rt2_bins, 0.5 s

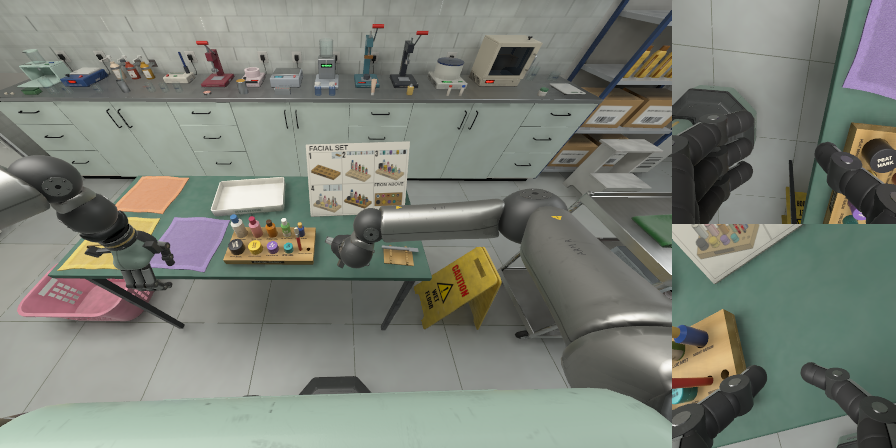R 559 -29 121, 61 11 -78, -26 -91 -32, 26, tips 0 -23 145, 23 102 129, 0 21 147, -23 102 129. L 427 452 203, 0 -1 -100, 100 1 0, 48, tips 0 34 145, 23 -32 146, 0 -32 147, -23 -32 147. Base. Camera 132 0 745, 64 -2 -77, -2 -100 0

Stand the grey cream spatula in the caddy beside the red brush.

0 134 97 129 162 171 88 202 128 128 128 128 128 128 128 128 128 128 128 128 128 128 128 128 128 128 158 128 128 128 128 128 128 128 128 128 128 128 128 128 128 128
